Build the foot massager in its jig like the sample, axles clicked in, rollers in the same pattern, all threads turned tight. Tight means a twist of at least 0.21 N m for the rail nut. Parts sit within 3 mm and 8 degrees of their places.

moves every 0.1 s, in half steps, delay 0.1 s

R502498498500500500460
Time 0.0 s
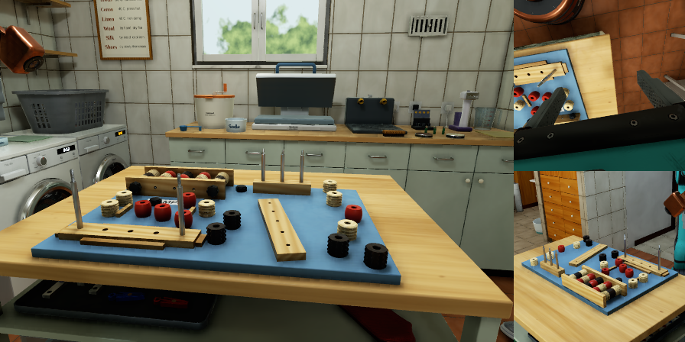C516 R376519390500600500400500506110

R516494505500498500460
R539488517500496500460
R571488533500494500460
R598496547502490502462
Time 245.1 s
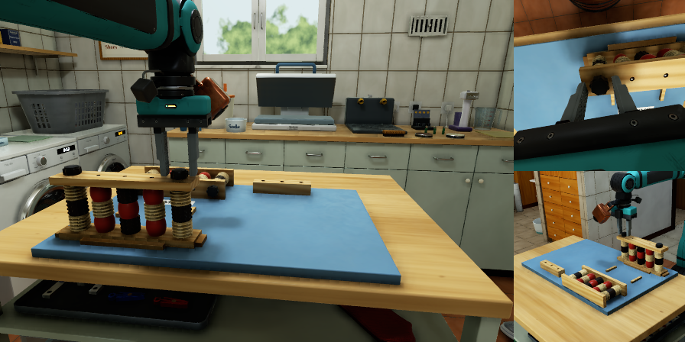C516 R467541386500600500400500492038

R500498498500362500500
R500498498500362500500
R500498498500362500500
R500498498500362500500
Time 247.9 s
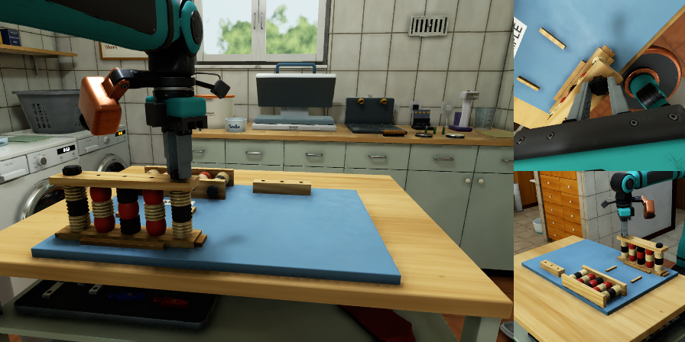C516 R467542386500600500571500429026

R500498498500620500500
R500498498500632500500
R500498498502636500500
R500498498502638500500
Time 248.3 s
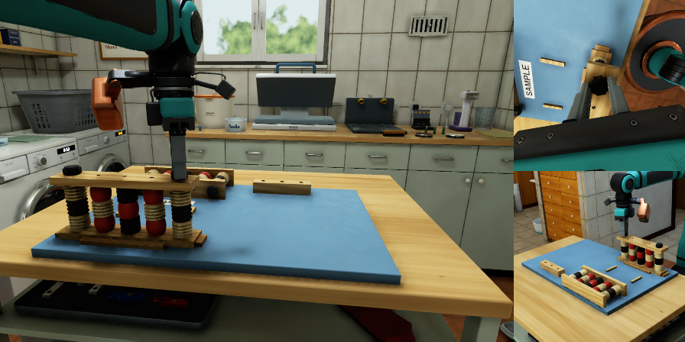C516 R467542386500600500522500403026

R500498498502638500500
R500498498502638500500
R500498498502638500500
R500498498502638500500
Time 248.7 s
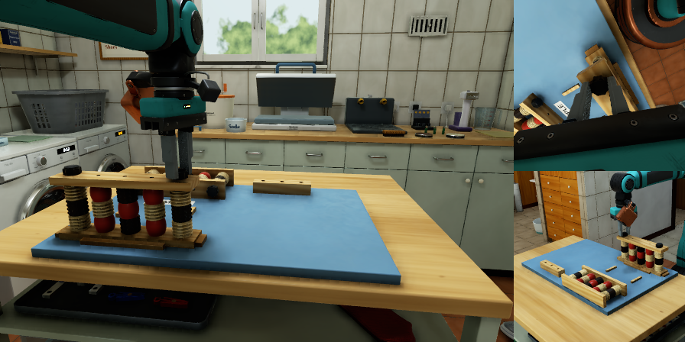C516 R467542386500600500439500421026

R500498498502638500500
R500498498502638500500
R500498498500638500500
R500498498500638500500
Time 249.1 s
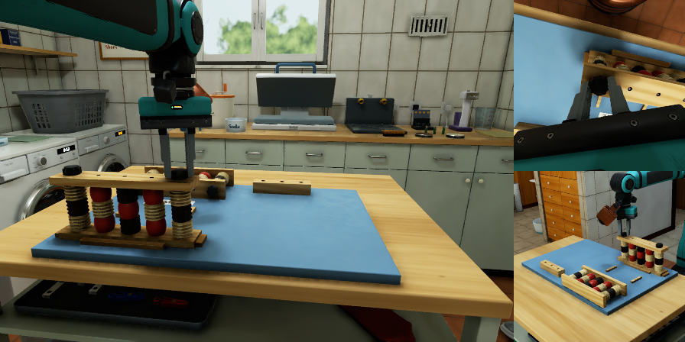C516 R467542386500600500403500478026

R500498498500636500500
R500498498500636500500
R500498498500638500500
R500496498500638500500
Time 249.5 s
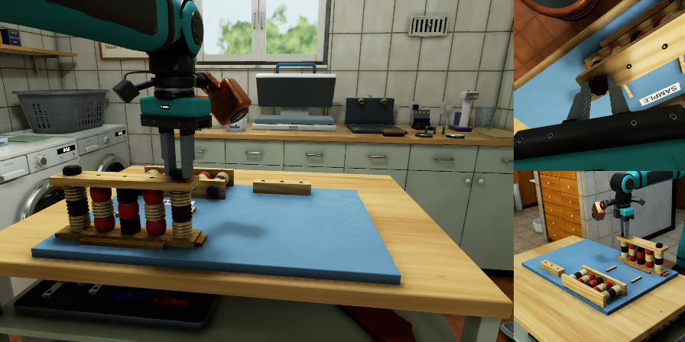C516 R467542386500600500415500553026

R500496498500638500500
R500496498500638500500
R500496498500638500500
R500496498500638500500
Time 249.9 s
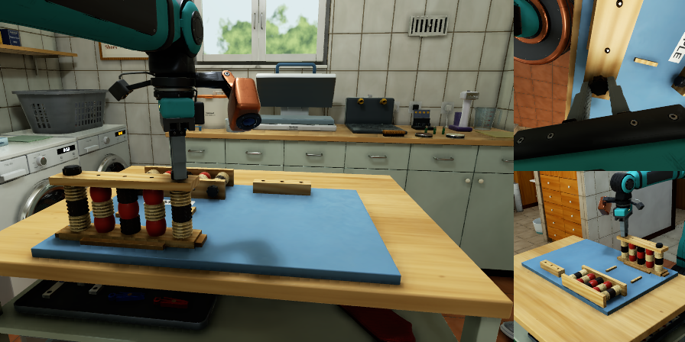C516 R467542386500600500477500597026

R500496498500638500500
R500496498500638500500
R500496498500638500500
R500496498500638500500
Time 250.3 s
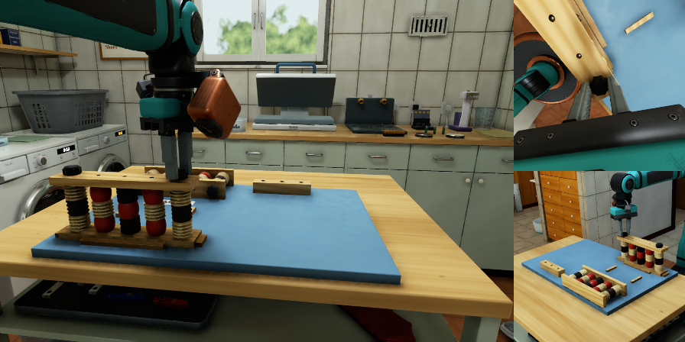C516 R467542386500600500561500579026

R500496498500636500500
R500496498500630500500
R500496498500594500500
hold
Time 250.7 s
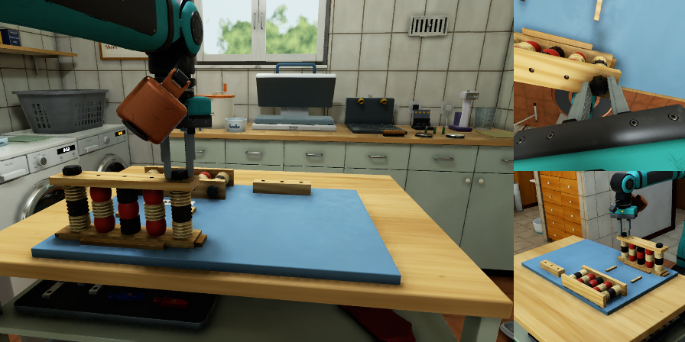C516 R467542386500600500597500523026

R500496498500518500500
hold
hold
hold
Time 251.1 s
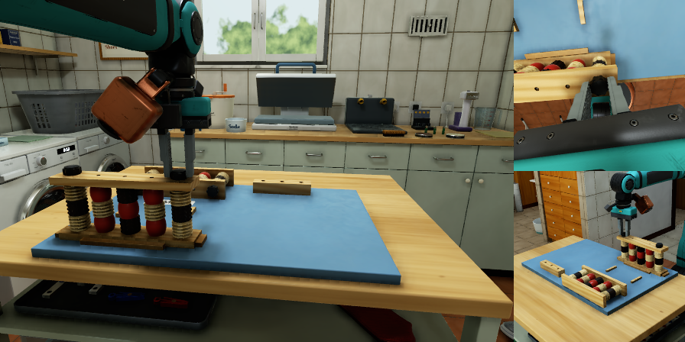C516 R467542386500600500600500501026

hold
hold
R500494498
hold
hold
R500494498500500500512
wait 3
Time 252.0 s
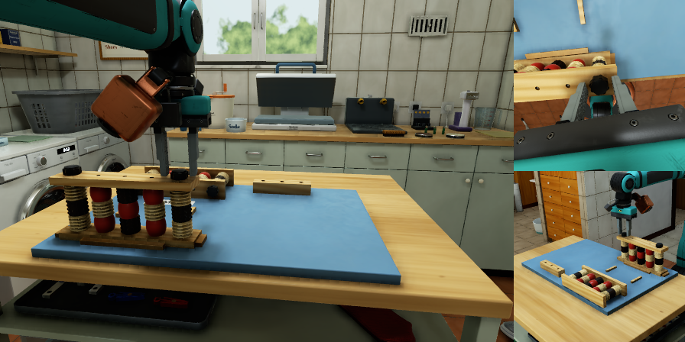C516 R467541386500600500600500501038

R500500498500476500500
R500498498500434500500
R500498498500394500500
R500498498500372500500
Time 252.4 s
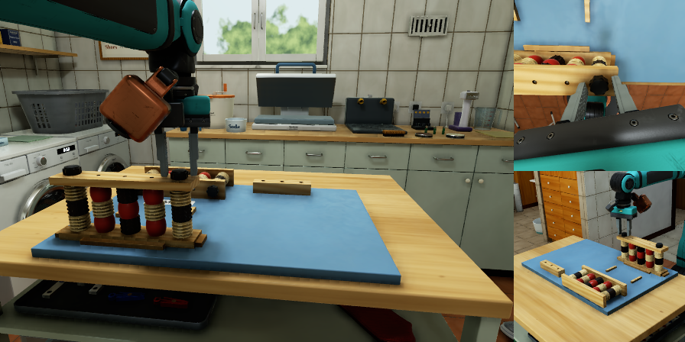C516 R467541386500600500598500520038

R500498498500364500500
R498498498500364500500
R498498498500362500500
R498498498500362500500
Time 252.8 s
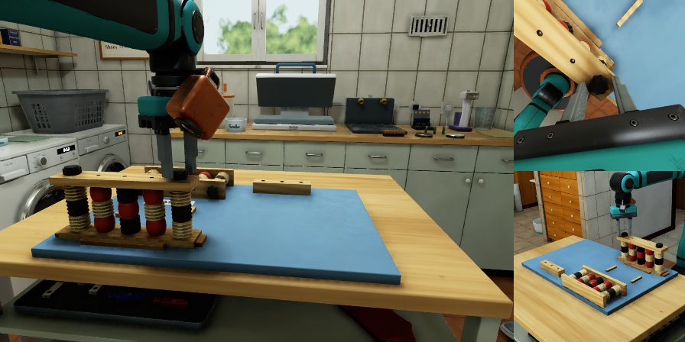C516 R467541386500600500549501587038

R500498498502362500500
R500498498502362500500
R500498496502362500500
R500498496500362498500
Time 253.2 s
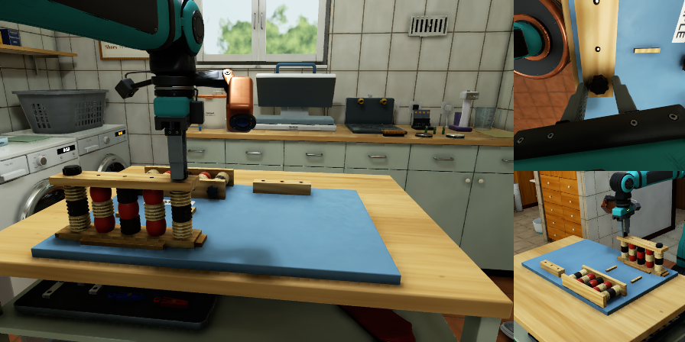C516 R467541386499600500482500598038

R500498498500364498500
R500498498500364500500
R500498498502364500500
R500498498502362500500
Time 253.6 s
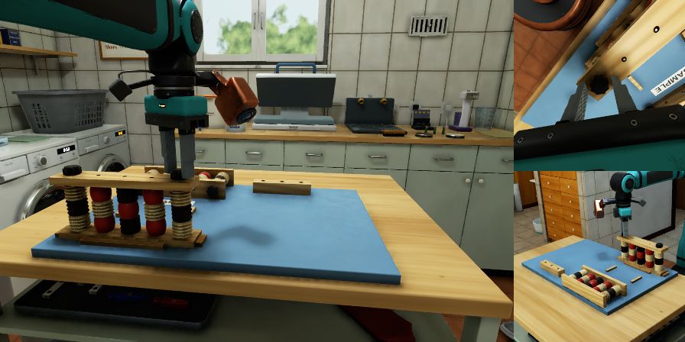C516 R467541386500600499418501557038

R500498498502362500500
R500498498500362500500
R500498498500362500500
R500498498500362500500
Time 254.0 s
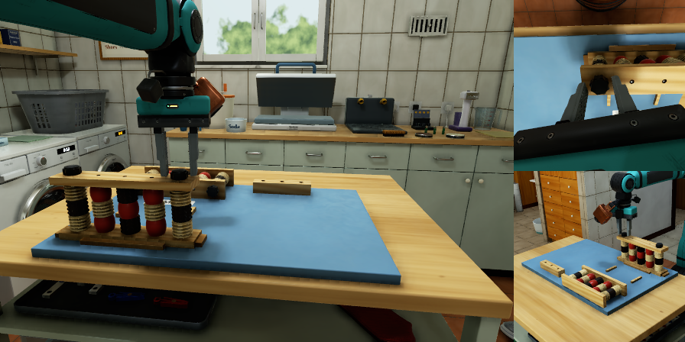C516 R467541386500600500404500473038

R500498498500362500500
R500498498500362500500
R500498498500362500500
R500498498500364500500
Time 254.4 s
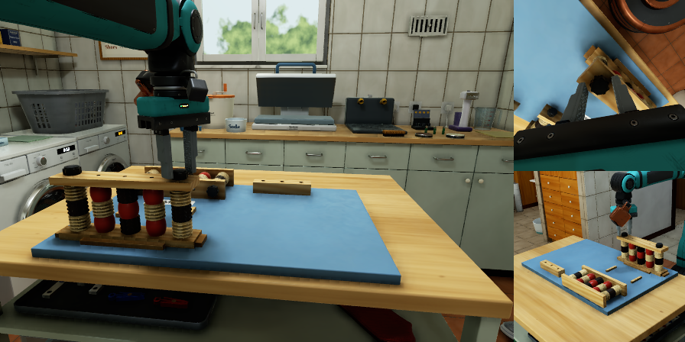C516 R467541386500600500452500412038

R500498498500386500500
R500498498500428500500
hold
hold
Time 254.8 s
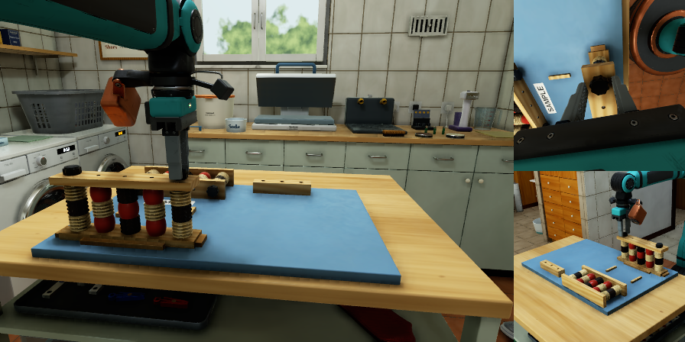C516 R467541386500600501499501400038

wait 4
R498500498
hold
hold
hold
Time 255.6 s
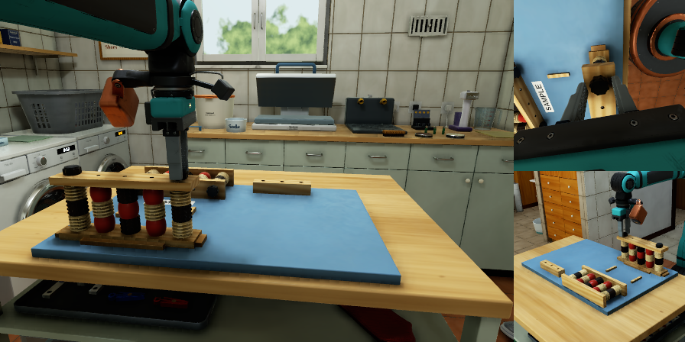C516 R467542386500600500501500400038

R500498498500500500462
hold
hold
hold
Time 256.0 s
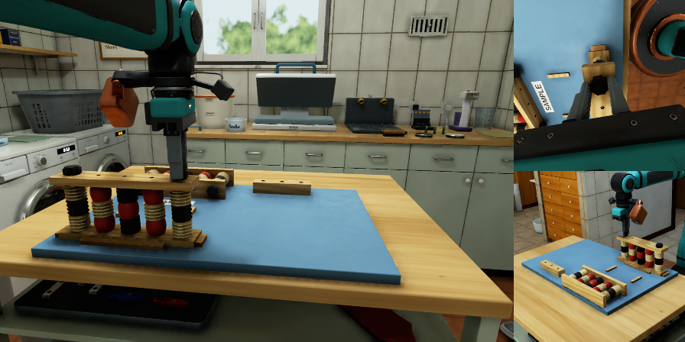C516 R467542386500600500501500400026

R500498498500508500500
R500498498500546500500
R500498498500590500500
R500498498500626500500
R500498498500642500500
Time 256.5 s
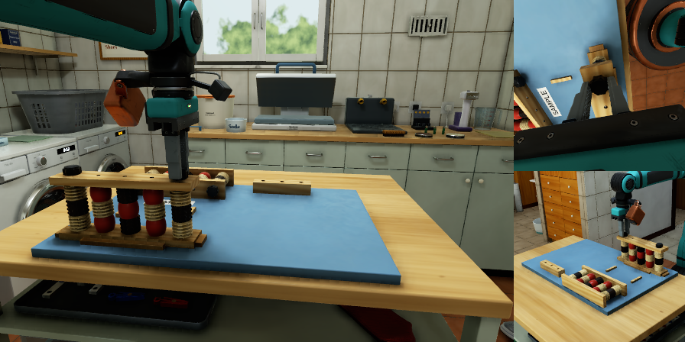C516 R467542386500600500472500404026

R500498498500646502500
R500498498500646502500
R500498498500646500500
R500498498500646500500
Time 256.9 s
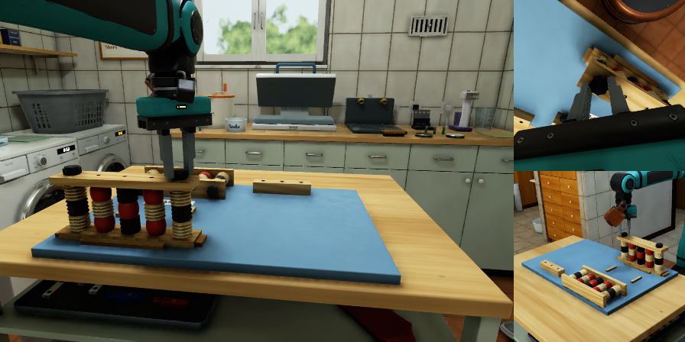C516 R467542386500600500415500447026

R500498498500646500500
R500498498500646500500
R500498498500646500500
R500498498500648500500
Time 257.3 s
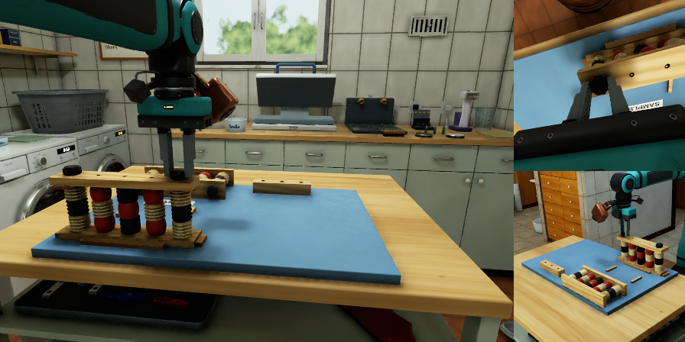C516 R467542386500600500404500527026

R500498498500648500500
R500498498500648500500
R500498498500648500500
R500498498500640500500
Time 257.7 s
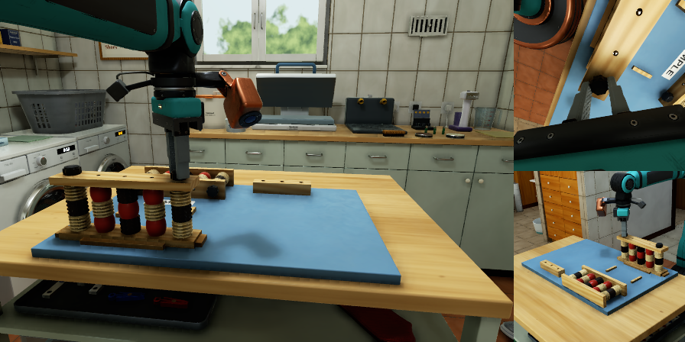C516 R467542386500600500455500589026

R500498498500602500500
R500498498500558500500
hold
hold
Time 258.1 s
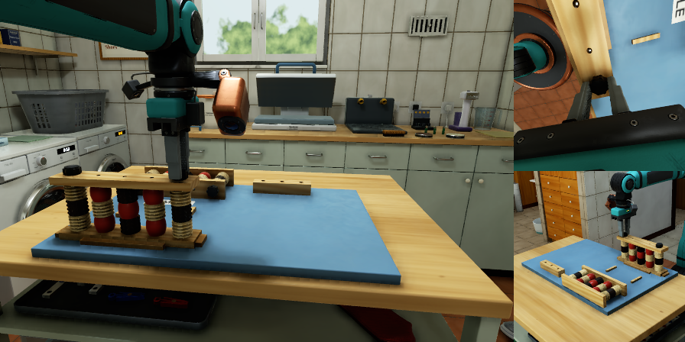C516 R467542386500600500517500599026

hold
hold
R500498498500530500500
R500498498500560500500
R500498498500584500500
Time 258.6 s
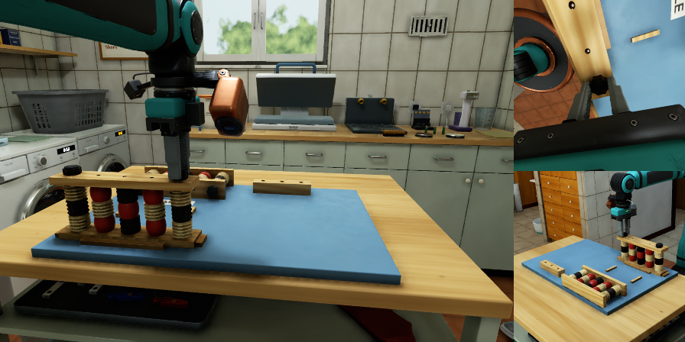C516 R467542386500600500521500598026

R500496498500586500500
R500496498500564500500
hold
hold
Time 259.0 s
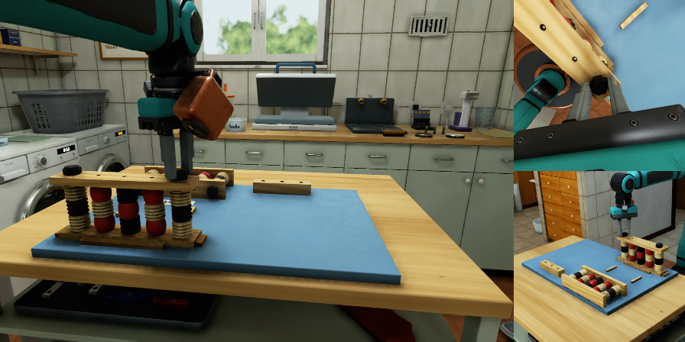C516 R467542386500600500561500579026

hold
hold
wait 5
R500494498500538500500
R500494498500566500500
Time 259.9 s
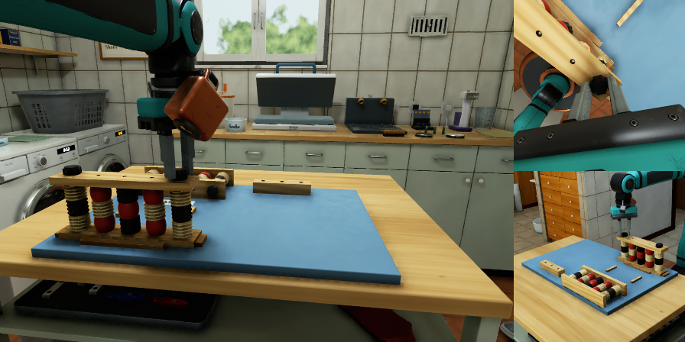C516 R467542386500600500565500576026

R500494498500566500500
R500496498502542500500
hold
hold
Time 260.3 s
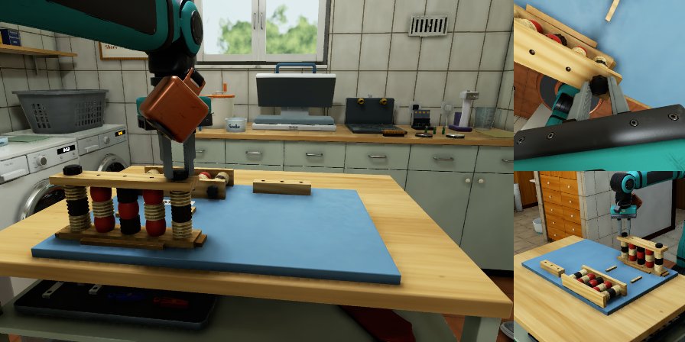C516 R467542386500600500584500554026

R500496498500504500500
hold
R500496498500504500540
R500496498500504500540
R500496498500502500540
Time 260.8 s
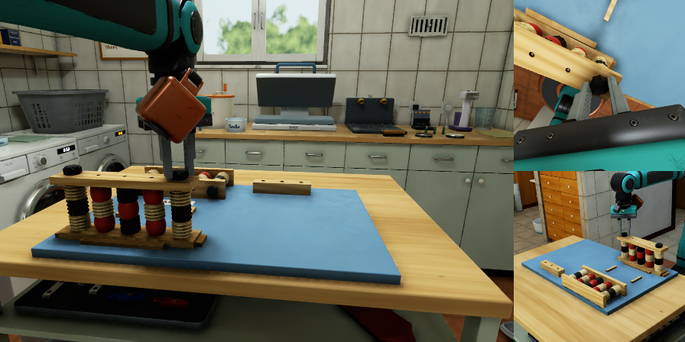C516 R467542386500600500586500552045

R500498498500500500524
R500498498500500500500
hold
R500486498
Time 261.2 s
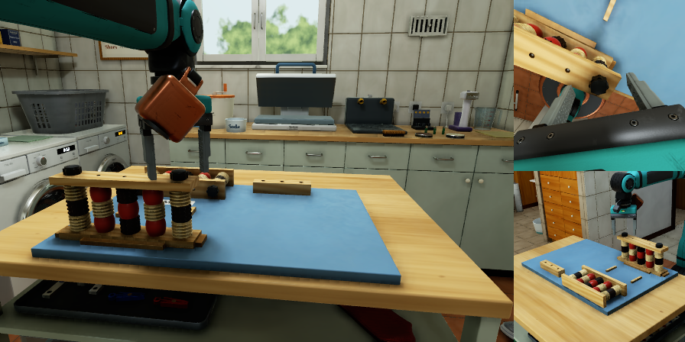C516 R467541386500600500586500551080

R500466498
R498438496
R498412490
R495398478
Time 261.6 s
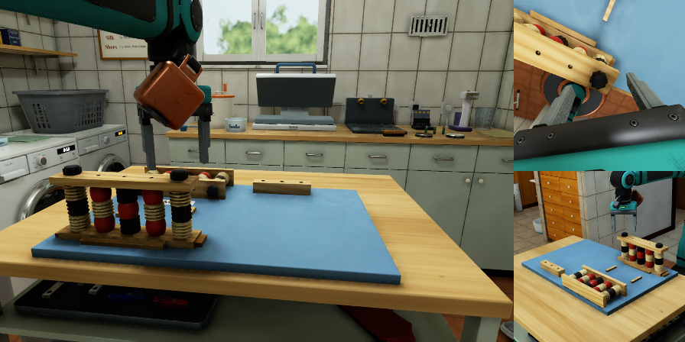C516 R467536386500600500586500551080

R491398458
R490414448
R490436448
R493458462
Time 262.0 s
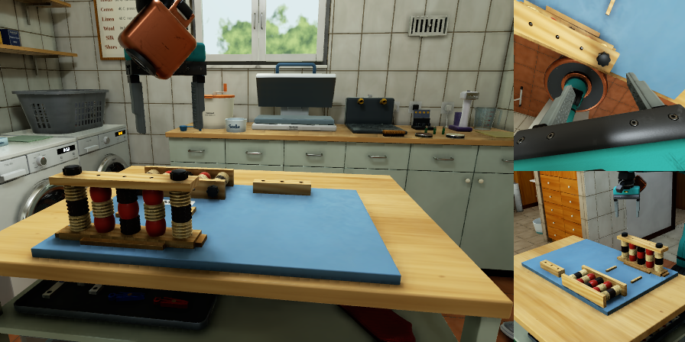C516 R465519379500600500586500551080

R497478478
hold
hold
hold
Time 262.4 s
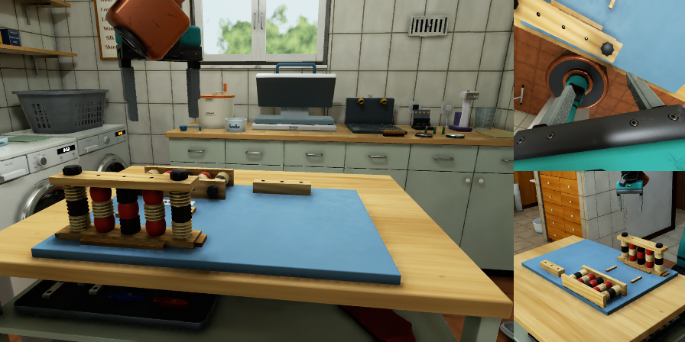C516 R465516376500600500586500551080

hold
hold
hold
R498500498
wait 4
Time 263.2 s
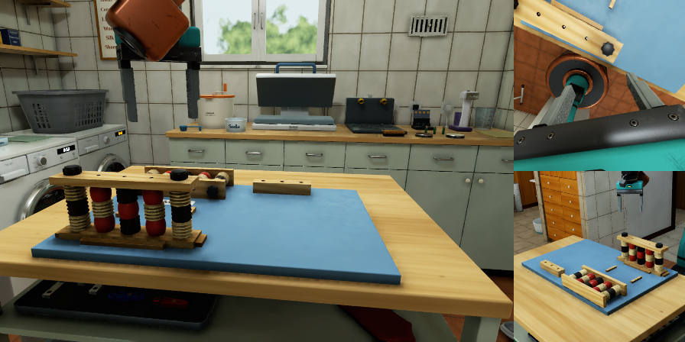C516 R465517376500600500586500551080

hold
hold
hold
hold
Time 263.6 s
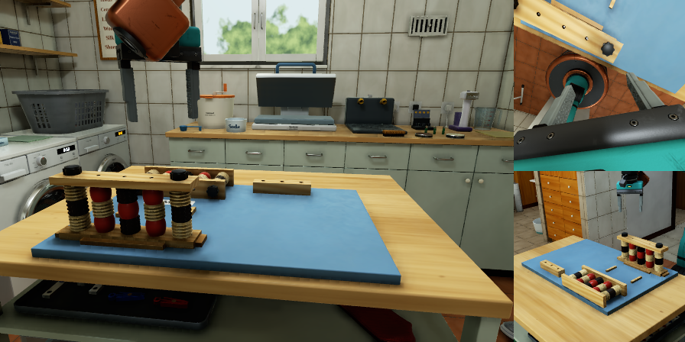C516 R465517376500600500586500551080

hold
hold
hold
hold
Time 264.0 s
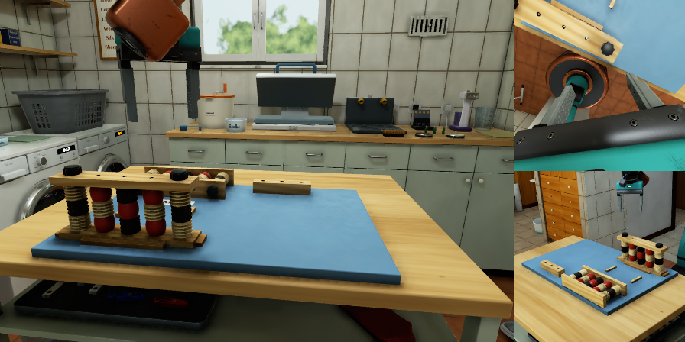C516 R465517376500600500586500551080

done
